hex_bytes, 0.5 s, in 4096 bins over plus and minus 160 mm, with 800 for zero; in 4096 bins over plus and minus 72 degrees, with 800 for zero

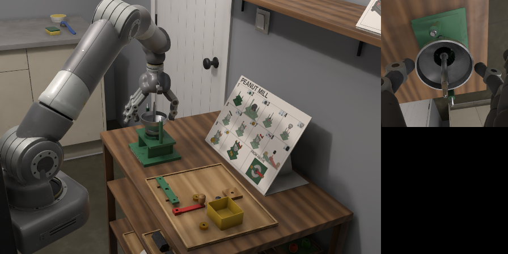R -109 695 1471, -2 100 1, -98 -2 -20, 106, tips 0 -65 176, 30 104 172, 0 64 179, -30 104 172. Camera 855, 2 45 89, 100 -4 0

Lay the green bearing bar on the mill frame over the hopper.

8988086637F580A7F243E8007F37FA8008517C08008008008008507C0
